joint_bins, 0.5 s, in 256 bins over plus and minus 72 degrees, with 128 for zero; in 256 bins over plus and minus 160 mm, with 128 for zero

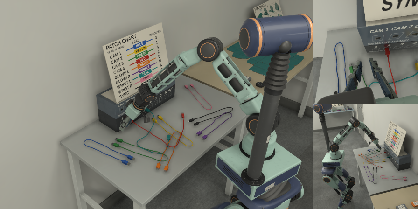R joints -17 44 24 98 -63 20 60, 580 354 84, 44 22 -87, 45 -89 0, 28. Torso joints 330. Base. Camera -663 936 1149, 70 -44 -57, -53 -85 0

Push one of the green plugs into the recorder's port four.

122 132 126 126 120 125 134 52 128 128 128 128
